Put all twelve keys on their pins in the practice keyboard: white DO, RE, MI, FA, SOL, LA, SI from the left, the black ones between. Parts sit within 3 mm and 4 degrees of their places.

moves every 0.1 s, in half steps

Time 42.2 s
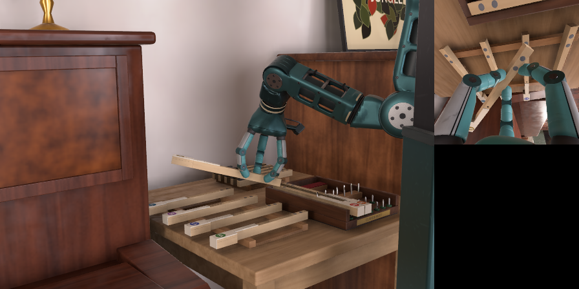C510 R522565533474596493487489401028t500490653i525514653m475514653e592527494

R517484514485594532500
R517488514488594534500
R518490512488592534500
R520492511488592537500
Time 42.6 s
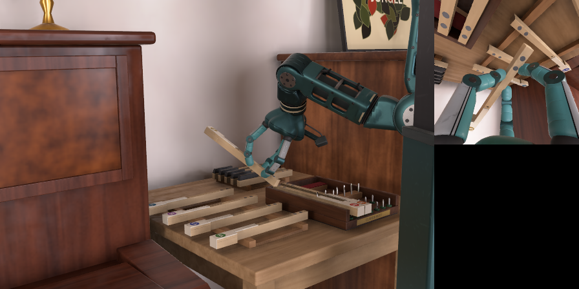C510 R525562536451586512432470432028t500490653i525514653m475514653e598528491

R520492511490590538500
R520494511491590537500
R521496512491588537500
R520496513493586538500
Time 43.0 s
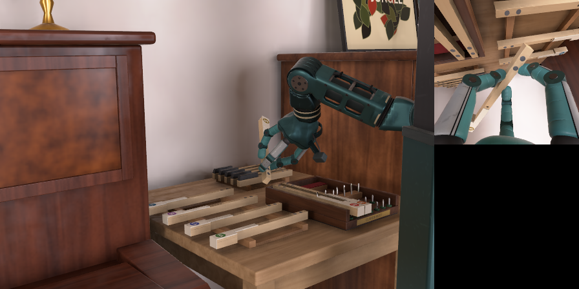C510 R530560539446573543417446486028t500490653i525514653m475514653e604528489

R520496513493588538500
R519498515491588537500
R519498515490588535500
R517496514487590536500
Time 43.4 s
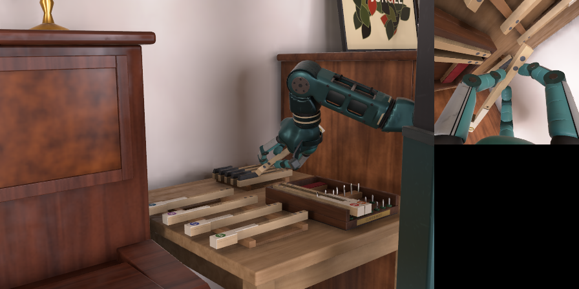C510 R534560542465563569443427538028t500490653i525514653m475514653e605528489

R517496514484592536500
R517496514483592535500
R520496513479592532500
R520498513475592531500
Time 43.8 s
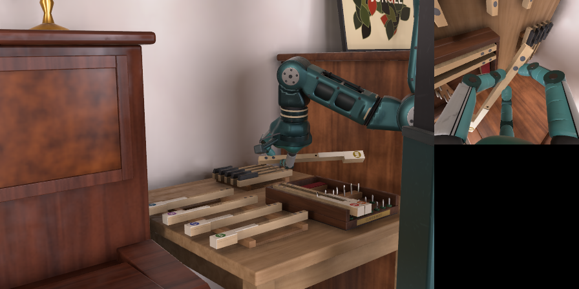C510 R539559545499568573501427568028t500490653i525514653m475514653e599528491

R522500515471590530500
R524502514465588528500
R530506517456580526500
R533510519450570527500
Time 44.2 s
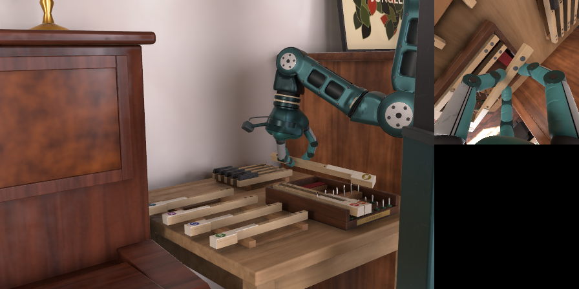C510 R545561547520587544558453567028t500490653i525514653m475514653e593527496

R538514520449552528500
R538518517449536531500
R534522512458520530500
R527522508468508528500
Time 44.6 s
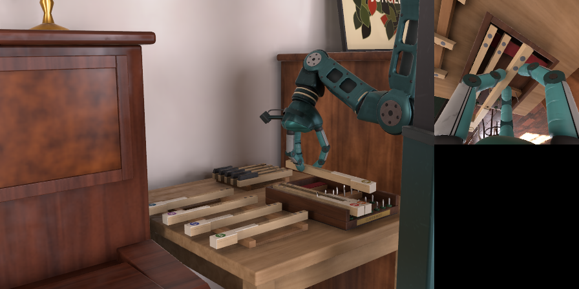C510 R553565549505599509579491560028t500490653i525514653m475514653e594527500

R517520504481502518500
R507516501491502508500
R501512498
R501504498
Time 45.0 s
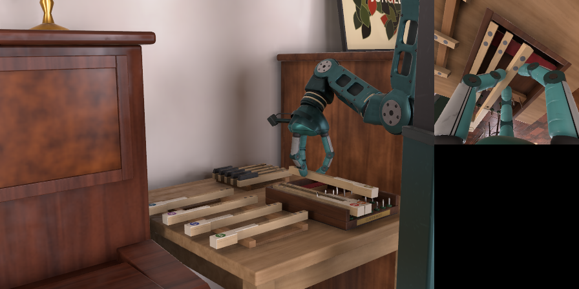C510 R554568549498600502580500559028t500490653i525514653m475514653e596527501

hold
hold
R500508500502500497500
R500514500505498494500
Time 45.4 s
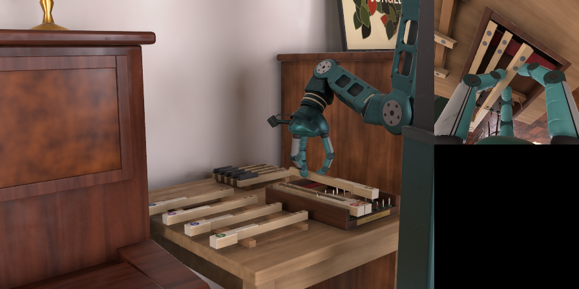C510 R554569549500600503580498560028t500490653i525514653m475514653e596527500

R498514499
R498512499
R500512500
R503512500502500501500
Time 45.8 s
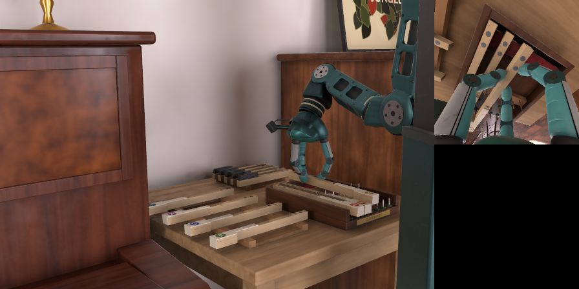C510 R554572549501600505580496560028t500490653i525514653m475514653e596527499

R503510500505500504500
R501510498505502504500
R501506498503500502500
hold
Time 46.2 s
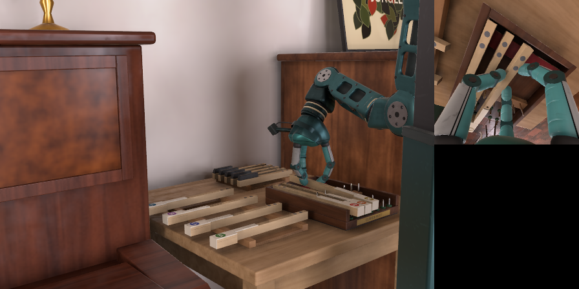C510 R554574549499600507580496560028t500490653i525514653m475514653e597528497

R500500500
hold
Rt500497499i505503500m495503500
Rt500496499i504502499m496502499
Rt500496499i504502499m496502499
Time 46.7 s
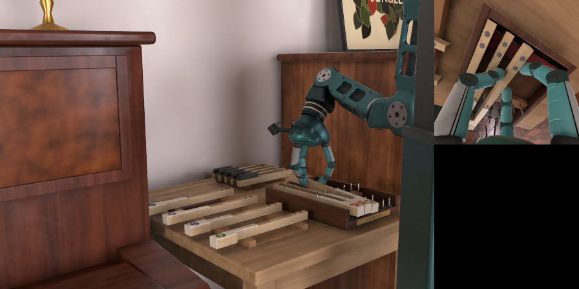C510 R554574549499600507580496560035t500487652i528516653m472516653e597528497

Rt500496499i505503500m495503500
Rt500494500i503502500m497502500
Rt500495501i501501500m499501500
hold
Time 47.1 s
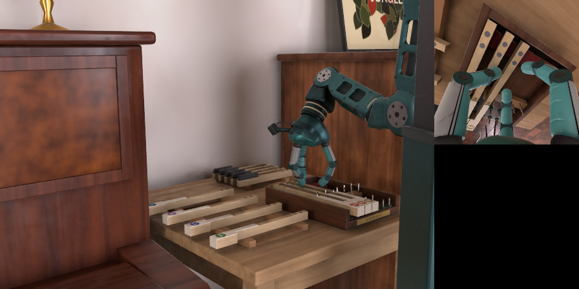C510 R554574549499600507580496560044t500480653i531518653m469518652e597528497

hold
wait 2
R500490500
R500480497504496501500
R495476491513480503500
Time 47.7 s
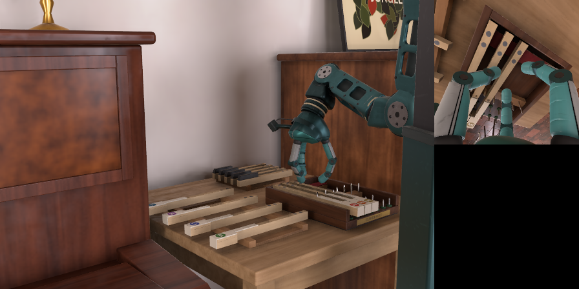C510 R554571549498599510578495562044t500480653i531518653m469518652e597528497

R491476483525460504500
R486482473538438507500
R485490465546420506500
R483492461550410504500
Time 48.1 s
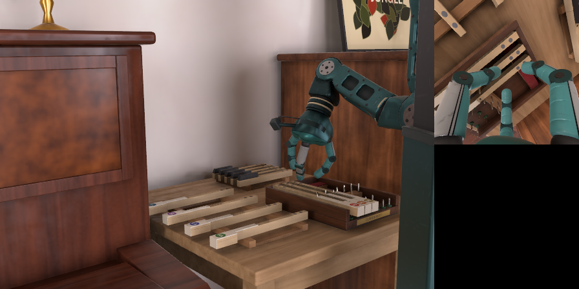C510 R550567543484593534541475588044t500480653i531518653m469518652e602528489

R482490462550406502500
R483492466547404499500
R485494468545402495500
R485496468542402490500
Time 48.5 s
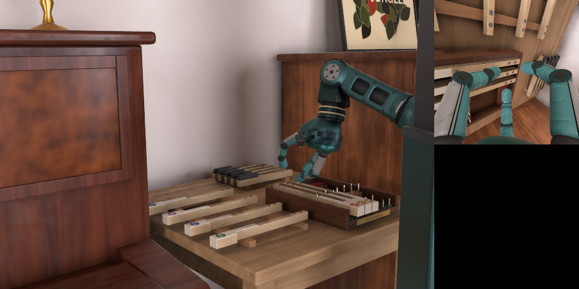C510 R546566536458579543476444579044t500480653i531518653m469518652e610527480

R485496468538402487500
R485498468537400486500
R486500466534400483500
R486500466532400482500
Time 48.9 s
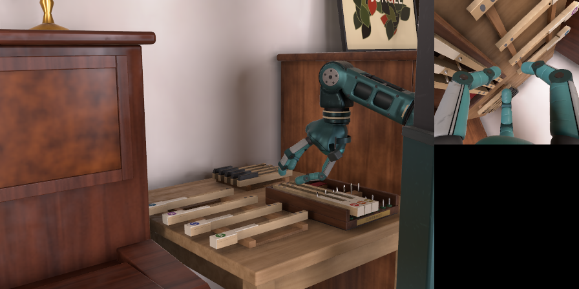C510 R542565529441576525428436526044t500480653i531518653m470518652e614526479

R488500467531400481500
R488500467530400478500
R488502467530400478500
R488504467530400478500
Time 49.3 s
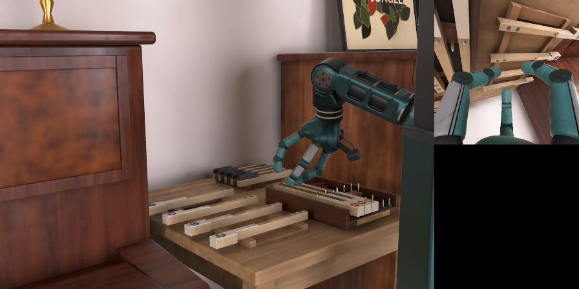C510 R540566521445583499426450455044t500480653i531518653m470518652e614527482

R489506468532400477500
R489508468532400477500
R491510467532400477500
R489510466532402477500
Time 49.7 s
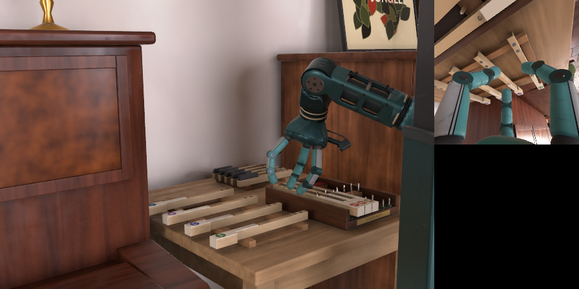C510 R538568514468594486473477407044t500480653i531518653m470518652e612527486

R489512466532402477500
R490514464529402477500
R492516465527404478500
R491520470525418482500
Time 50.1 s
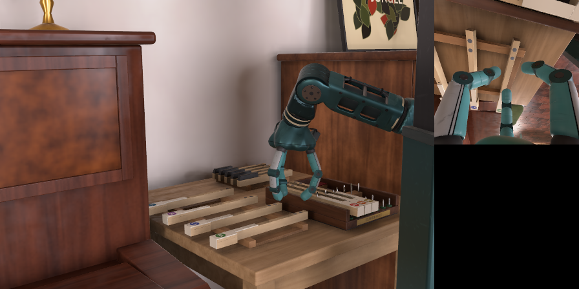C510 R536571507494600494539497408044t500480653i531518653m470518652e611528489

R492524478520436488500
R494522488511462493500
R499518494504484498500
R501510498
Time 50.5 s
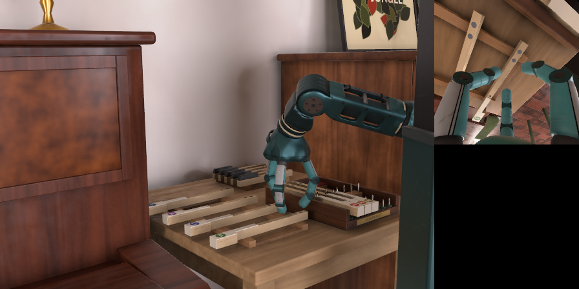C510 R535575505500600500560500420044t500480653i531518653m470518652e611528490

hold
hold
hold
R500514500
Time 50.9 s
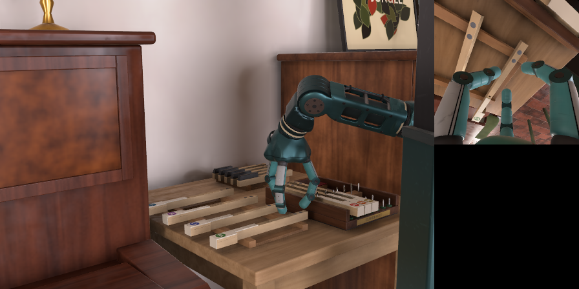C510 R535576505499600500560501420044t500480653i531518653m470518652e611527490

R500530500
R500530500
R500524500
R500518500
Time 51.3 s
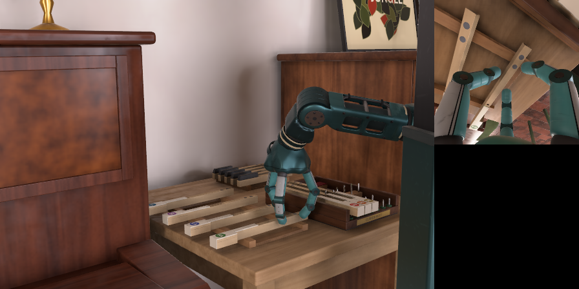C510 R535582505500600500560500420044t500480653i531518653m470518652e612527490

R500512500
hold
R500502500
hold
hold
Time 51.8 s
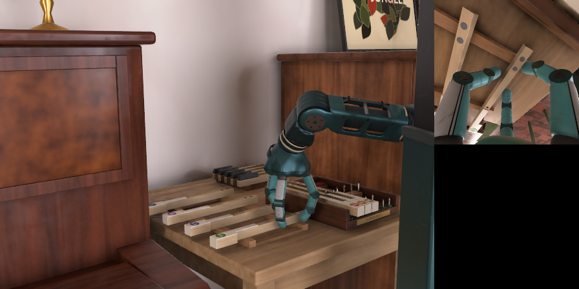C510 R535583505499600500560500420044t500480653i531518653m470518652e612527490

Rt500505501i495497500m505497500
hold
Rt500506500i495497500m505497500
Rt500508498i496498500m504498500
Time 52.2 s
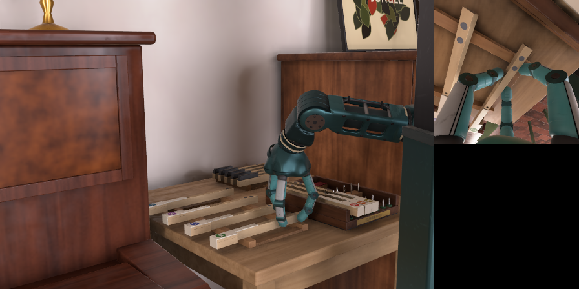C510 R535583505499600500560500420032t500486653i526515653m474515653e612527490

Rt500509498
Rt500509497
Rt500509496i498499499m503498499
Rt500511496i496498499m505497499
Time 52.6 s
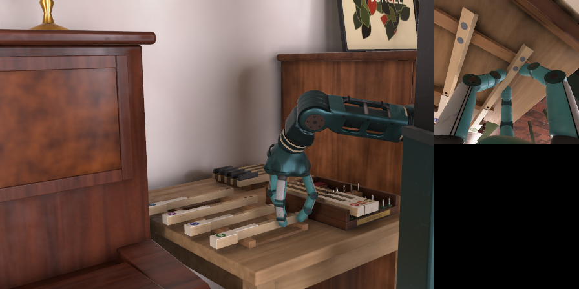C510 R535583505499600500560500420029t500490653i525514653m475515653e612527490

Rt500511495i495497498m506496498
Rt500512494i494497498m507496498
Rt500514492i493496497m508496497
Ri492496497
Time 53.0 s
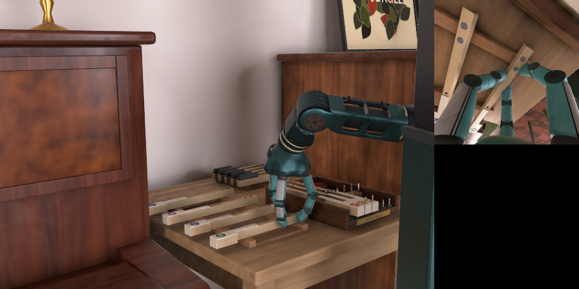C510 R535583505499600500560500420028t500491653i525514653m475514653e612527490

R500498500
R500490500e497490500
R500474500e497474500
R500458500e497462500
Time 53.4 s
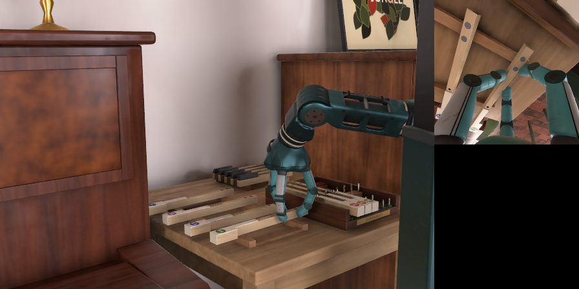C510 R535579505499600500560500420027t500491653i525514652m475514653e612525490

R500452500e497458500
R500454500e497458500
R500464500e497458500
R500480500e497472500
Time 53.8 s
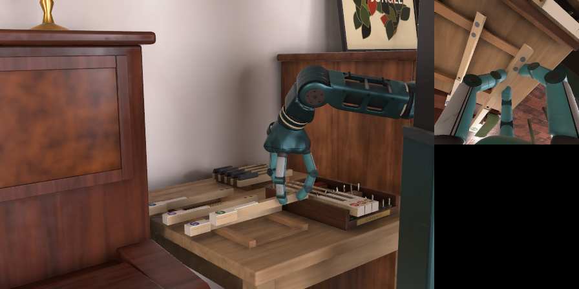C510 R535570505499600500560500420027t500491653i525514652m475514653e612516490

hold
hold
hold
hold
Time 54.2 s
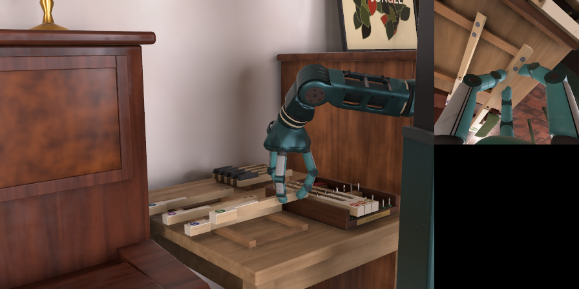C510 R535570505500600500560500420027t500491653i525514652m475514653e612515490

R503496502497512500500
R507494508493528502500
R509488517487552507500
R513486526481574511500
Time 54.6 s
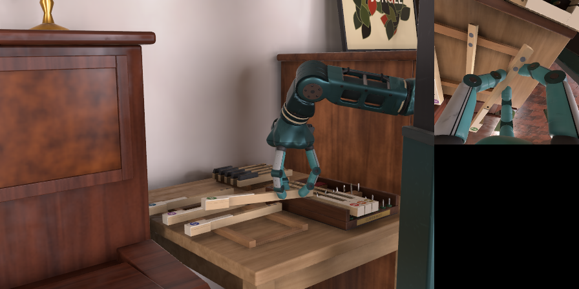C510 R537568507495600494536496407027t500491653i525514652m475514653e612515489

R513484531480588515500
R513484531481594518500
R513486531481596518500
R512490530482596519500
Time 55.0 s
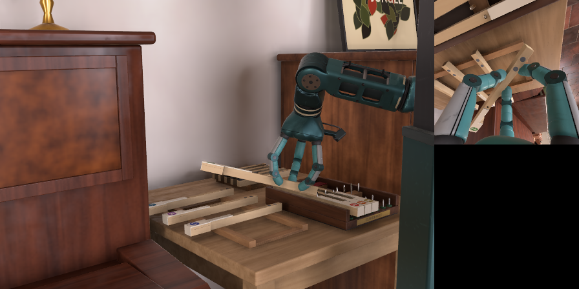C510 R539565514475596490469482407027t500491653i525514652m475514653e612515488

R512492530485598522500
R513494528487598523500
R515496530487596526500
R515498530487596526500
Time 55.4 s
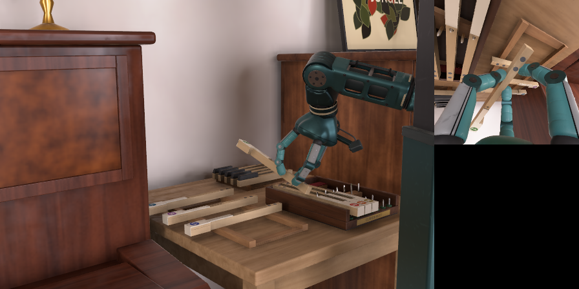C510 R542564520455589507421464451027t500491653i525514652m475514653e614514485

R515498530488598524500
R513500528490598523500
R512500530491596524500
R513500531491596524500
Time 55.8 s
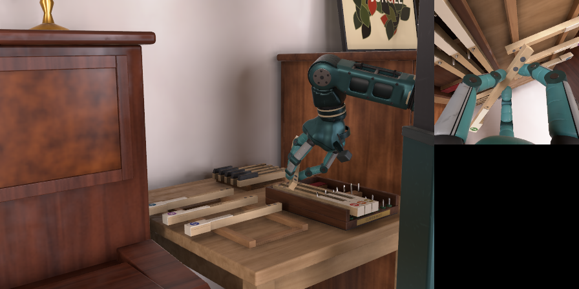C510 R545564527454582535417447515027t500491653i525514652m475514653e616514483

R513498531488598521500
R511498532487598520500
R509500533483600518500
R511500534482598513500
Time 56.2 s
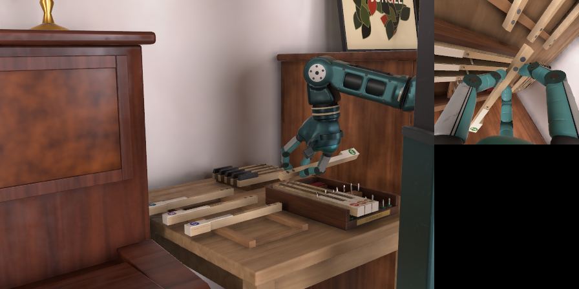C510 R548564534476582553458442570027t500491653i525514652m475514653e612514484

R511498534478598511500
R511498534474596510500
R514500537470594509500
R514500540464592510500
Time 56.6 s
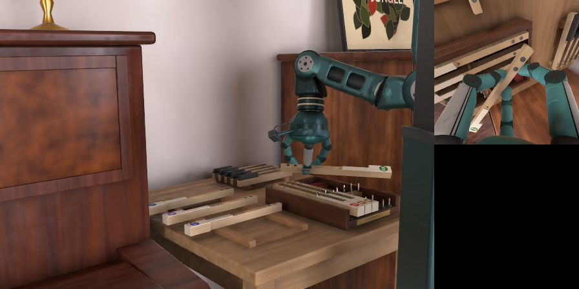C510 R552564542504591542520458589027t500491653i525514652m475514653e602515489

R518502542460590514500
R519504543457586519500
R519510541460574522500
R517514534467558522500
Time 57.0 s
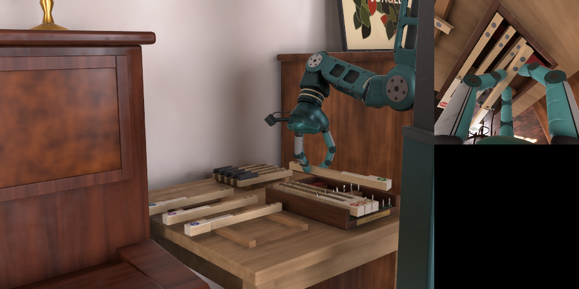C510 R556566549505599509572490568027t500491653i525514652m475514653e596515498

R512516520480534515500
R505514509491516508500
hold
R500504500
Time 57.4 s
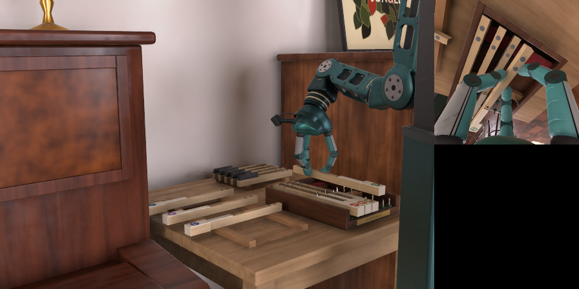C510 R557568551499600502580499560027t500491653i525514652m475514653e597515500

hold
hold
R500506500501500498500
R500512500502500497500
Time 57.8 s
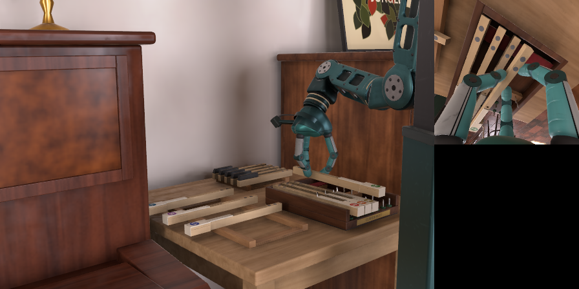C510 R557569551500600502580498560027t500491653i525514652m475514653e597515500

R500514500
R500512500
R500512500502500501500
R501512498503500502500
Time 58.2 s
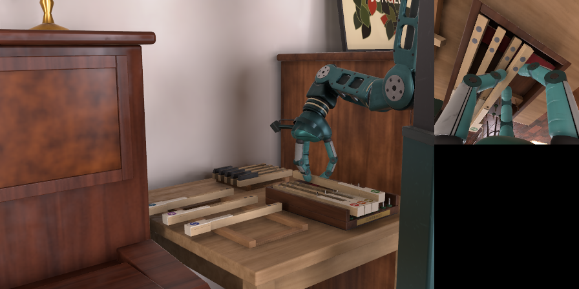C510 R557572551501600504580497560027t500491653i525514652m475514653e597515499

R501510498503500502500
R501508498505500504500
hold
hold
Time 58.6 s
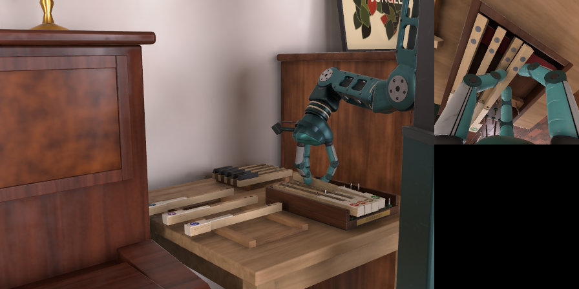C510 R557574551499600506580497560027t500491653i525514652m475514653e598515497

hold
Rt500496499i505503500m495503500
Ri504502499m496502499
Rt500496499
Rt500496499i505503500m495503500
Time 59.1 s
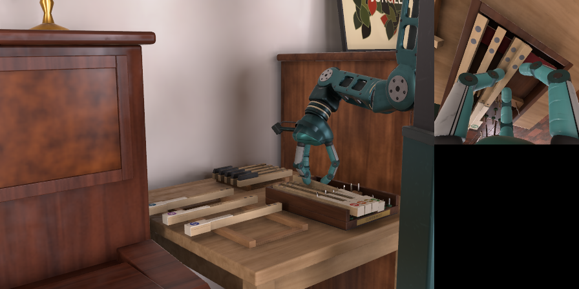C510 R557574551499600506580497560035t500487652i528516652m472516652e598515497

Rt500494500i503502501m497502501
Rt500494501i502501501m498501501
hold
hold
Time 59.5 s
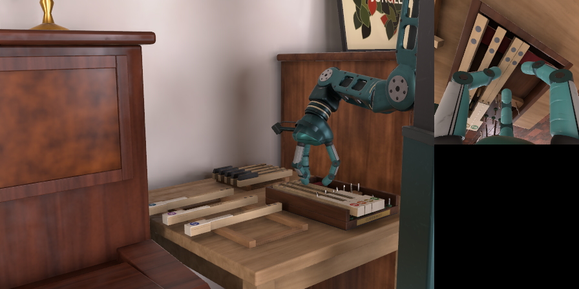C510 R557574551499600506580497560044t500480652i531518653m469518653e598515497

hold
R500490500
R497480500502494501500
R489474501512478504500
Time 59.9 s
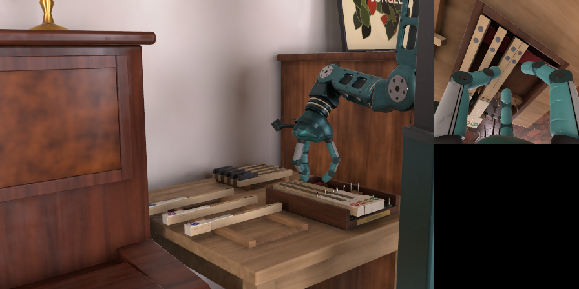C510 R556571551498600507578497562044t500480652i531518653m469518653e598515498

R478474503524458509500
R466482501536436513500
R456490501544418515500
R452494500548410513500
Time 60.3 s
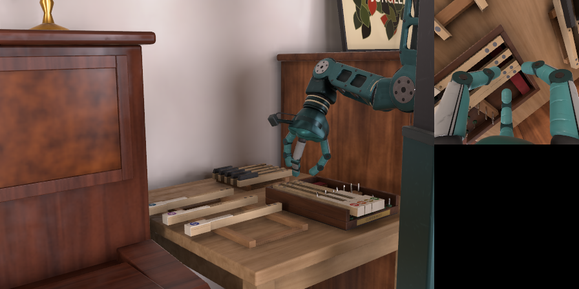C510 R548567552480593530539480590044t500480652i531518653m469518653e599515494

R449492503550406511500
R451492504549406509500
R451494504549406506500
R451496504550404504500
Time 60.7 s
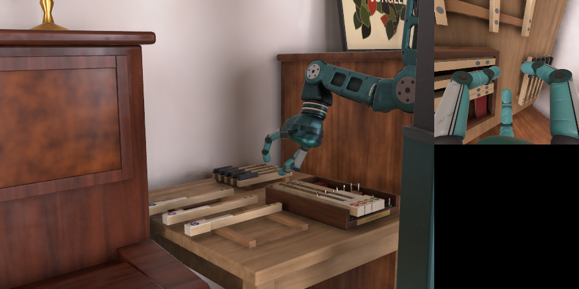C510 R537566554451579538478447582044t500480652i531518653m469518653e599515493

R453496504549404503500
R455496505547404499500
R455498505545402498500
R453498504545402495500
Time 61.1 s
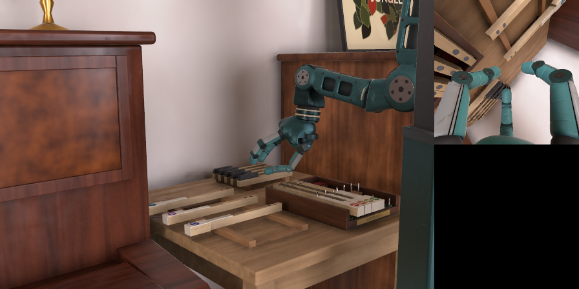C510 R526565555430569519436428527044t500480652i531518653m469518653e596515496

R455500502545404492500
R455500502546404488500
R456502503545404485500
R456504503543404481500
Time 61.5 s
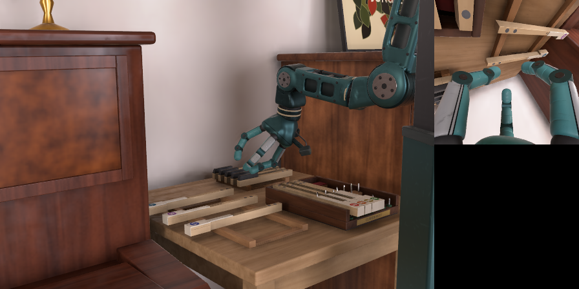C510 R517565555434575492436438455044t500480652i531518653m469518653e590514502

R456506503543404478500
R456506503544406477500
R458506502544406474500
R456508501542406472500
